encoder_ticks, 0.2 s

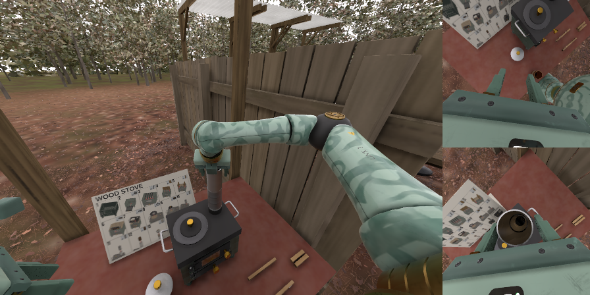R joints 105 43 -99 108 107 -108 131, 517 -229 409, 37 -22 -90, -51 -86 0, 74. L joints 93 61 -79 136 115 -88 49, 368 161 423, 23 -35 -91, -80 -60 2, 45. Torso joints 409. Base. Head -29 29. Camera 123 -43 754, 77 -42 -48, -48 -88 0
3246,2532,919,3278,3261,823,3539,74,3110,2745,1145,3600,3351,1048,2604,45,409,0,0,2048,1722,2374

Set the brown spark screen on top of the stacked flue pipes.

3274,2529,923,3272,3296,804,3538,74,2982,2754,1151,3622,3259,1155,2397,48,409,0,0,2048,1721,2376
